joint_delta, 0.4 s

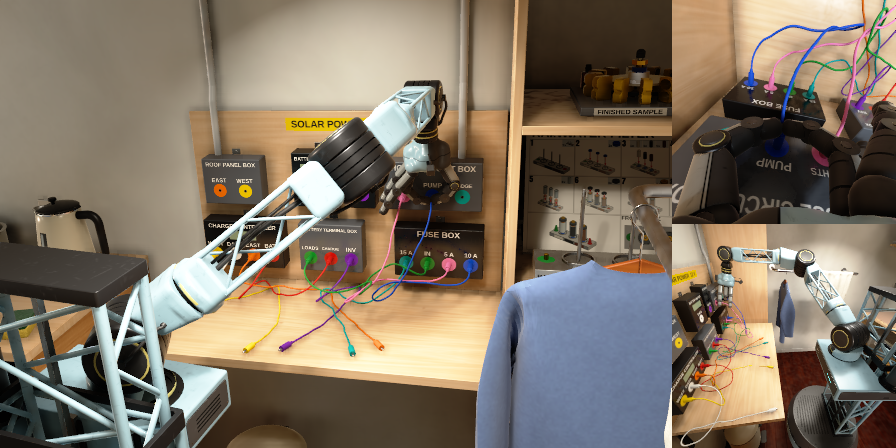R joints 64 54 75 71 -52 78 -103, 796 -368 290, 21 -1 -98, -26 96 -7, 0, tips 0 -14 159, 30 116 164, 0 7 162, -30 116 164. Torso joints 461. Base. Camera -755 -720 836, 87 34 -35, 35 -94 -5

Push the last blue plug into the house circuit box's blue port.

R498499500501501498501501t500499498i500504496m500501498r500505496
